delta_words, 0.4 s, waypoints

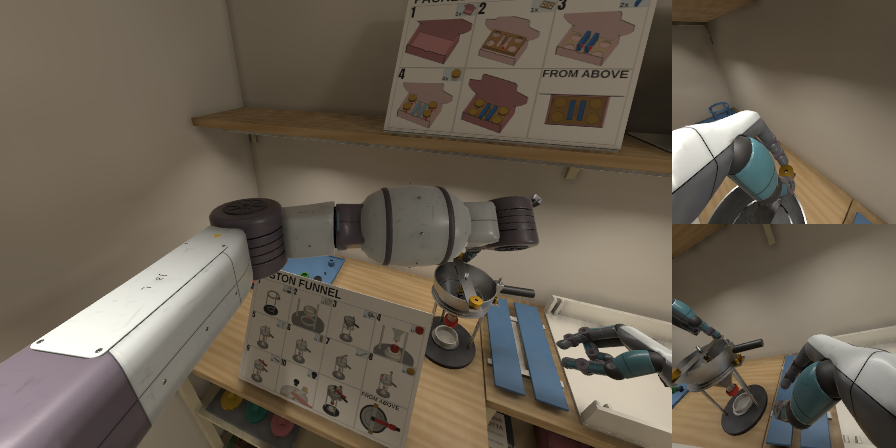R 492 521 330, -68 65 34, 46 0 89, 10, tips 21 37 153, 23 80 154, 8 54 93. L 323 429 557, 37 89 28, 62 -1 -79, 9, tips 21 -36 153, 24 -77 155, 9 -54 83. Base. Camera 696, 0 52 85, 100 0 0

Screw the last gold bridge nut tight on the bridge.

R right 0 open 1t500500500i500500500m500500500 L left 1 away 2 cw 19 close 9t501489498i501510497m500500497 B500500500
